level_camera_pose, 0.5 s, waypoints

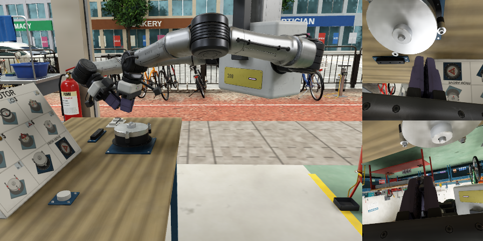R -241 218 1002, 71 67 -22, 30 0 95, 9. L -205 231 990, -25 97 8, -30 0 -95, 3. Base. Camera 399, 0 27 96, 100 1 0
R440554500571567478530500595009 L449558498475597508470500405003 B500500500

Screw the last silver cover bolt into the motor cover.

R440554500571567478530500595000 L449556497475597508469500405020
